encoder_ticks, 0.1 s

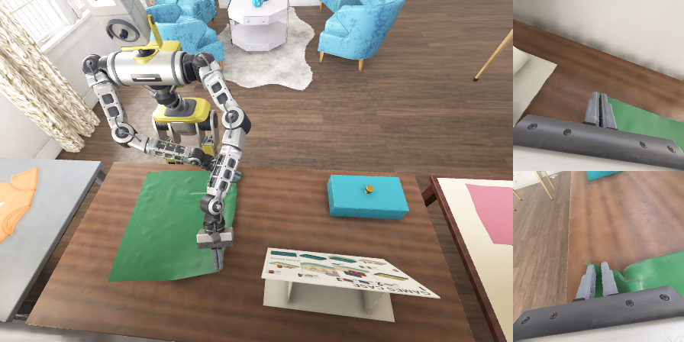R joints 58 -21 -109 59 64 -19 3, 301 333 798, 2 78 -62, 100 -3 0, 13. L joints 80 34 -105 51 61 -30 49, 714 330 884, 71 9 -70, 12 -99 0, 2. Torso joints 427. Base. Camera 879 511 1674, -57 -9 -82, -7 100 -6
2708,1809,808,2723,2774,1832,2083,13,2961,2433,849,2629,2744,1702,2607,2,427,0,0,2048

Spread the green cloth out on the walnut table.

2706,1806,805,2717,2780,1831,2079,13,2960,2430,852,2614,2750,1712,2594,0,427,0,0,2048
